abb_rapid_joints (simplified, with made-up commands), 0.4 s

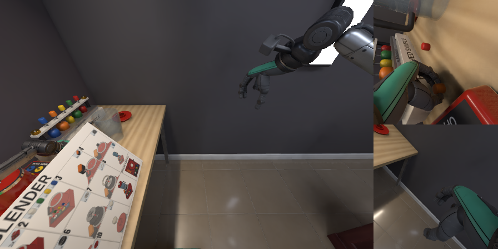R joints 85 61 -57 110 77 -84 31, 497 -218 367, -1 1 -100, 97 26 -1, 63, tips 15 7 125, 24 85 125, 6 85 125, -10 40 66, -22 39 59. L joints 29 61 -31 62 50 -40 -19, 514 623 20, -4 47 -88, -99 12 11, 18, tips 15 -31 124, 23 -65 125, 6 -64 124, -10 -40 64, -21 -39 58. Torso joints 322. Base. Head 0 36. Camera 111 0 570, 78 0 -63, 0 -100 0
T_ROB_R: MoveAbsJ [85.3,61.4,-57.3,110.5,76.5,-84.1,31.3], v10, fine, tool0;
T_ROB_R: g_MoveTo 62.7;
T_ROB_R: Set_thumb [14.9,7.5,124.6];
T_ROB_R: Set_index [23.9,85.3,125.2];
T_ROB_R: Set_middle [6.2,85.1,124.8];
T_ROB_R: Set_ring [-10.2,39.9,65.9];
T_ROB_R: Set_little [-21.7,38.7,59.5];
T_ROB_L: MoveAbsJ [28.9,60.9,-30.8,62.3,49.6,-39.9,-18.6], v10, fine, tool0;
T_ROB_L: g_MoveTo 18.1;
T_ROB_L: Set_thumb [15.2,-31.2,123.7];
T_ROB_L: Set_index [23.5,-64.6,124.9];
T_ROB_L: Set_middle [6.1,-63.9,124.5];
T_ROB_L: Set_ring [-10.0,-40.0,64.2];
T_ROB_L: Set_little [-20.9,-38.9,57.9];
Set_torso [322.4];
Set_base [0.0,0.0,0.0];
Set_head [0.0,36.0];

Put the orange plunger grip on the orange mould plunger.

T_ROB_R: MoveAbsJ [85.2,61.4,-57.3,110.5,76.6,-84.1,31.3], v10, fine, tool0;
T_ROB_R: g_MoveTo 62.9;
T_ROB_R: Set_thumb [15.0,7.2,124.6];
T_ROB_R: Set_index [23.9,85.1,125.2];
T_ROB_R: Set_middle [6.3,85.2,124.8];
T_ROB_R: Set_little [-21.4,38.6,59.5];
T_ROB_L: MoveAbsJ [28.6,64.3,-29.6,66.9,50.8,-43.3,-17.4], v80, fine, tool0;
T_ROB_L: g_MoveTo 3.1;
T_ROB_L: Set_thumb [16.3,-39.8,121.2];
T_ROB_L: Set_index [22.8,-59.7,123.6];
T_ROB_L: Set_middle [6.0,-60.2,123.0];
T_ROB_L: Set_ring [-9.9,-39.9,59.5];
T_ROB_L: Set_little [-20.3,-39.0,54.1];
Set_base [0.1,0.0,0.0];
Set_head [-0.2,35.9];
